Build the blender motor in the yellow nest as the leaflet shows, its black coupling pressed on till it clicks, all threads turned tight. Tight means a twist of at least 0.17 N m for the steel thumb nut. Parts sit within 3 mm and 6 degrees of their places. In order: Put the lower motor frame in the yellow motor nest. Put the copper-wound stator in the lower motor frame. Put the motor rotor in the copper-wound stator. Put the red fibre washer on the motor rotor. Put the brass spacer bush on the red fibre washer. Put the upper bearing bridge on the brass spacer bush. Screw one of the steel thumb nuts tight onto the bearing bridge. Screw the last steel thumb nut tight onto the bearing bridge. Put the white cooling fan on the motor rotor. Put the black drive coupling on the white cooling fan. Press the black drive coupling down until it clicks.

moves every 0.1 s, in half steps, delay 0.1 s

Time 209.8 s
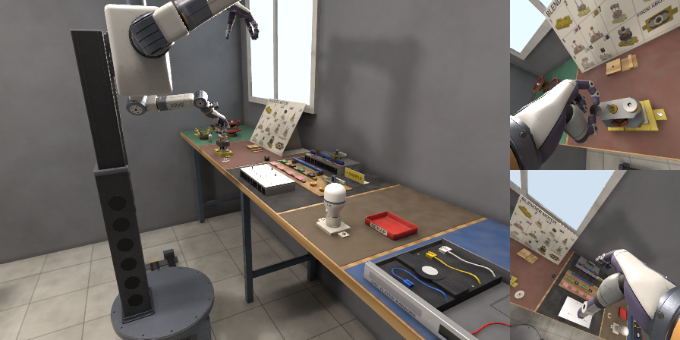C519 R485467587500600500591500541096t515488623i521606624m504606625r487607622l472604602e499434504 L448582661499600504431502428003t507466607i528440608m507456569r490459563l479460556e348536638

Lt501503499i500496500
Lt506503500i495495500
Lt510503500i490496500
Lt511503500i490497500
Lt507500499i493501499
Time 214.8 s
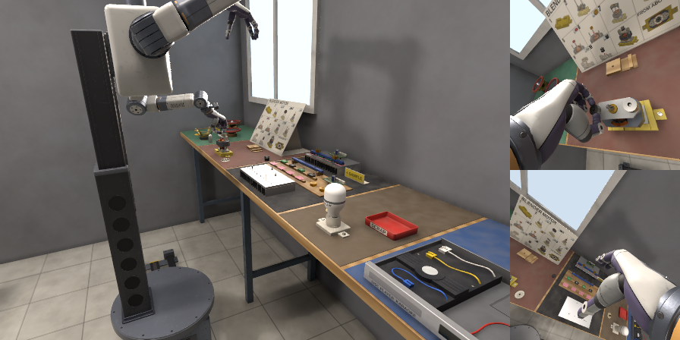C519 R485467587500600500591500541096t515488623i521606624m504606625r487607622l472604602e499434504 L448582661499600504431502428007t517469606i518437608m507456569r490459563l479460556e348536638

Lt498490496i503510496
Lt497489496
Li502510496
Lt499488496i501511496
Lt500488496
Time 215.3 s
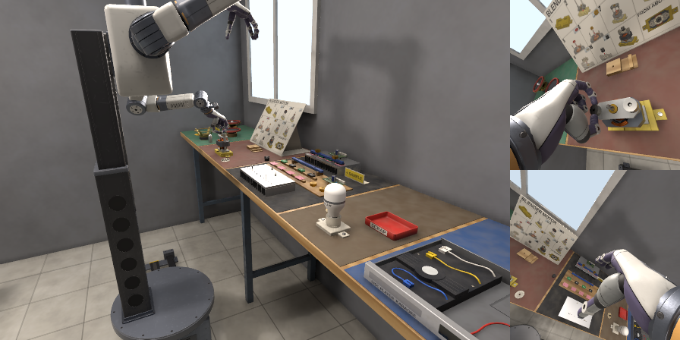C519 R485467587500600500591500541096t515488623i521606624m504606625r487607622l472604602e499434504 L448582661499600504431502428006t511468607i524438608m507456569r490459563l479460556e348536638

Lt498498500i502502500
Lt497501499i502498499
Lt497503499i503497500
Lt500503499i501496500
Lt505503500i496495500
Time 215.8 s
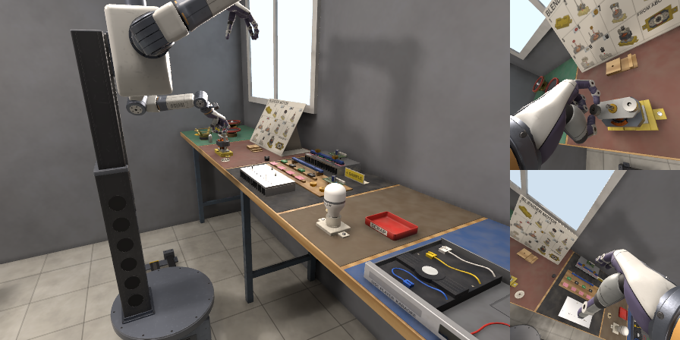C519 R485467587500600500591500541096t515488623i521606624m504606625r487607622l472604602e499434504 L448583661499600504431502428005t505467606i530439607m507456569r490459563l479460556e348536638

Lt510503500i491495500
Lt511503500i489497500
Lt507501500i492500500
Lt504496499i497505499
Lt501492498i500510497
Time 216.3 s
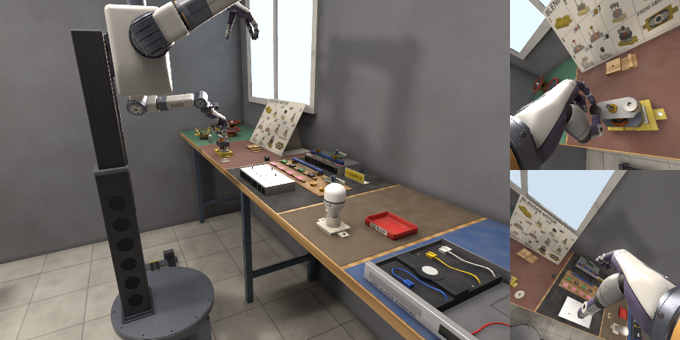C519 R485467588500600500591500541096t515488623i521606624m504606625r487607622l472604602e499434504 L448583661499600504431502428012t517471606i519433608m507456569r490459563l479460556e348536638

Lt501490497i501511497
Lt499491497
Lt498491497i502509497
Li503509496
Lt497490496
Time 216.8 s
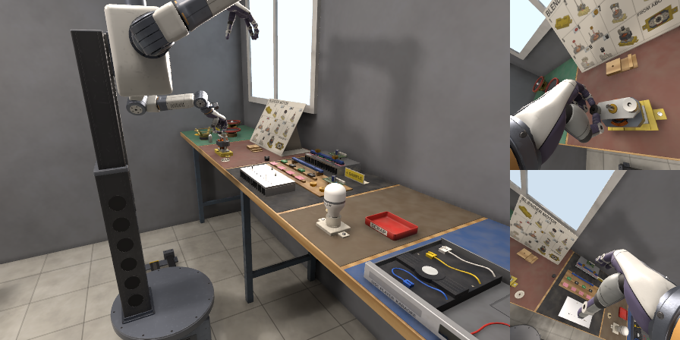C519 R485467587500600500591500541096t515488623i521606624m504606625r487607622l472604602e499434504 L448582661499600504431502428007t517469606i518437608m507456569r490459563l479460556e348536638

Lt497490496i503510496
Lt498489496i503510496
Lt498489496i502511496
Lt499488496i500511496
hold
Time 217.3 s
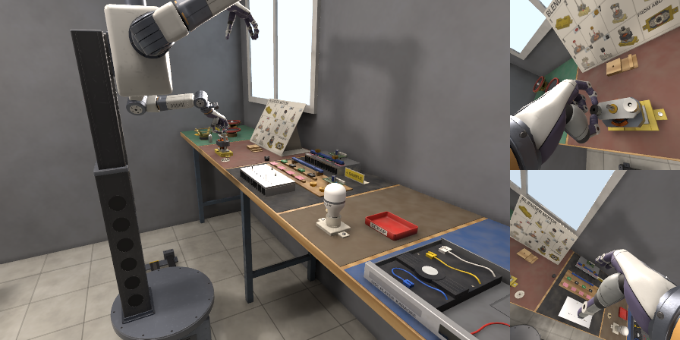C519 R485467587500600500591500541096t515488623i521606624m504606625r487607622l472604602e499434504 L448582661499600504431502428005t510468607i525439608m507456569r490459563l479460556e348536638

Lt497499499i503501499
Lt496502499i504498499
Lt498503499i503497499
Lt503503500i498495500
Lt508503500i492495500
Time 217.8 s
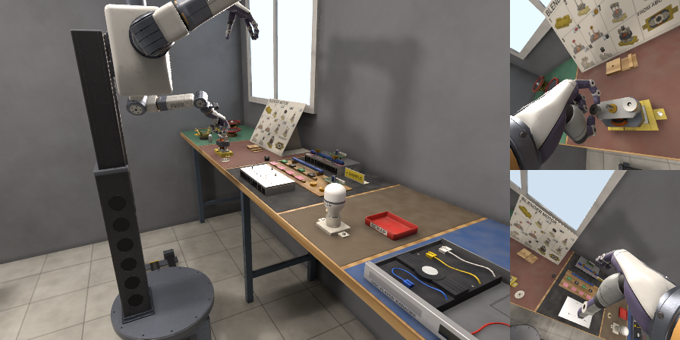C519 R485467588500600500591500541096t515488623i521606624m504606625r487607622l472604602e499434504 L448583661499600504431502428006t505468606i530438607m507456569r490459563l479460556e348536638

Lt511503500i489496500
Lt509502500i491498500
Lt506498499i496503499
Lt502493498i499508498
Lt501490497i501511497
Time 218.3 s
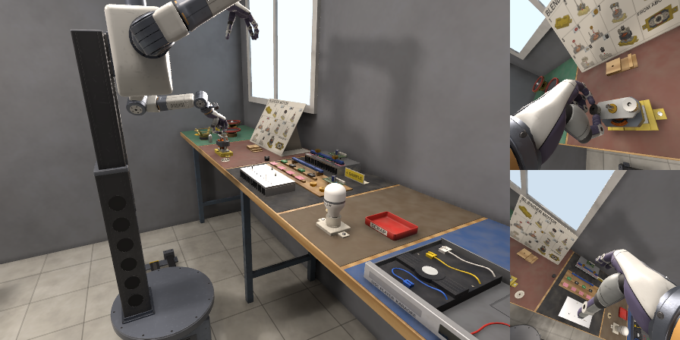C519 R485467588500600500591500541096t515488623i521606624m504606625r487607622l472604602e499434504 L448583661499600504431502428011t518471606i518434607m507456569r490459563l479460556e348536638

Lt499491497i502510497
hold
Lt498491497
L500502500t497490496i502510496
Lt497490496i503510496
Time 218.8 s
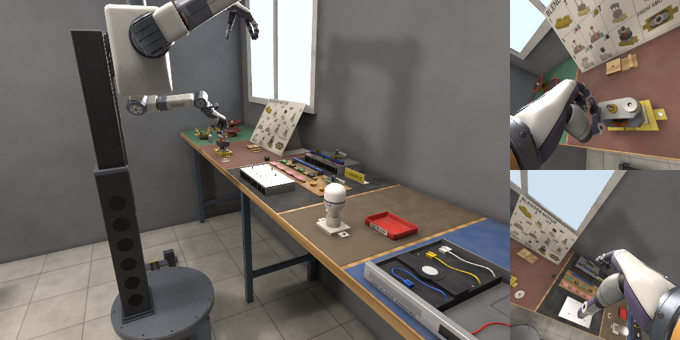C519 R485467588500600500591500541096t515488623i521606624m504606625r487607622l472604602e499434504 L448582661499600504431502428008t517469606i519437608m507456569r490459563l479460556e348536638

Lt497489496i503510496
Lt498489496i502510496
Lt499488496i501510496
hold
Lt501491497i498508497
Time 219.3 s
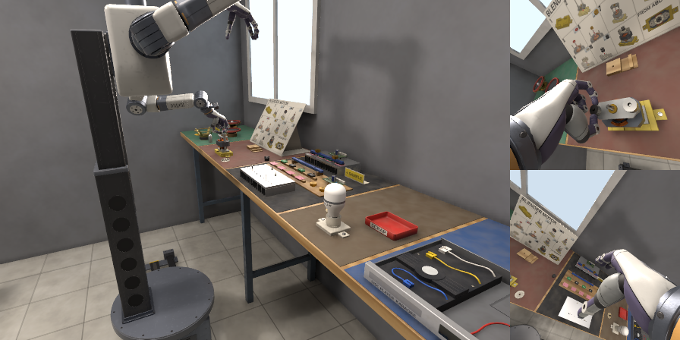C519 R485467588500600500591500541096t515488623i521606624m504606625r487607622l472604602e499434504 L448582661499600504431502428005t510467607i526439608m507456569r490459563l479460556e348536638

Lt499496498i500503498
Lt495501499i502499500
Lt495502499i503497500
Lt500503499i500495500
Lt507504500i494495500
